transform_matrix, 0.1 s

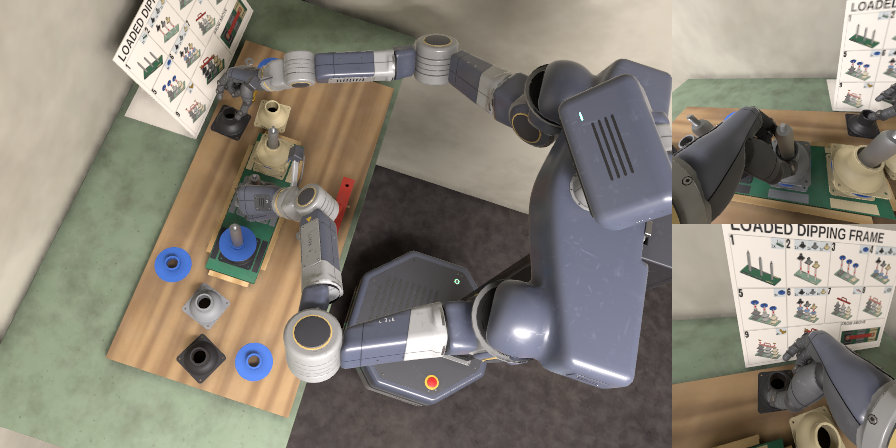R 726 -191 100, 25 44 -87, 87 -50 0, 35, tips 15 12 124, 15 81 125, 6 44 74, -10 40 66, -22 39 59. L 588 6 132, 22 -45 -87, -90 -43 0, 19, tips 15 -22 124, 15 -68 125, 6 -45 63, -10 -43 56, -22 -42 51. Base. Camera 378 457 1343, 1 -34 -94, -95 -30 10
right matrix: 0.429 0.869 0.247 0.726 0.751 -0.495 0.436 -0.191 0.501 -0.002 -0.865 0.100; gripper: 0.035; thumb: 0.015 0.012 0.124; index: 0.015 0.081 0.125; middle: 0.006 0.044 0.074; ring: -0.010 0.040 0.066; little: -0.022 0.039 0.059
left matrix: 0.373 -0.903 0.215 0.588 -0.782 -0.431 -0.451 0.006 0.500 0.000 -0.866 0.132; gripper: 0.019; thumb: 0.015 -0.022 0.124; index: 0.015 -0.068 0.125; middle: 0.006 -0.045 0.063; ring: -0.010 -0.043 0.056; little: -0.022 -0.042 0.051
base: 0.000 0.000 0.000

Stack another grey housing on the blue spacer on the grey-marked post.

right matrix: 0.429 0.869 0.246 0.726 0.752 -0.494 0.436 -0.191 0.501 -0.002 -0.866 0.100; thumb: 0.016 0.012 0.124; little: -0.021 0.039 0.059
left matrix: 0.374 -0.902 0.216 0.588 -0.782 -0.432 -0.450 0.006 0.499 0.000 -0.867 0.130; gripper: 0.004; thumb: 0.016 -0.040 0.121; index: 0.017 -0.052 0.121; middle: 0.007 -0.045 0.063; little: -0.021 -0.041 0.051
